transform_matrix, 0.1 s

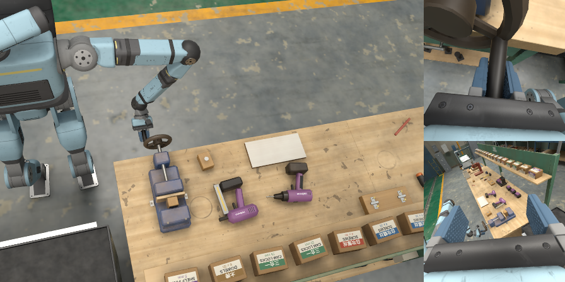R 384 -91 850, 38 92 -7, 92 -39 -11, 94. L 220 496 34, 79 -1 -62, 0 -100 1, 22. Camera 1060 315 1891, -37 24 -90, 25 95 16
right matrix: 0.125 0.916 0.382 0.384 0.024 -0.388 0.922 -0.091 0.992 -0.106 -0.071 0.850; gripper: 0.094
left matrix: 0.618 0.000 0.786 0.220 0.007 -1.000 -0.006 0.496 0.786 0.009 -0.618 0.034; gripper: 0.022

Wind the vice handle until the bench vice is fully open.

right matrix: 0.124 0.916 0.382 0.383 0.023 -0.387 0.922 -0.092 0.992 -0.105 -0.069 0.849
left matrix: 0.617 -0.001 0.787 0.220 -0.002 -1.000 0.000 0.491 0.787 -0.001 -0.617 0.075; gripper: 0.000
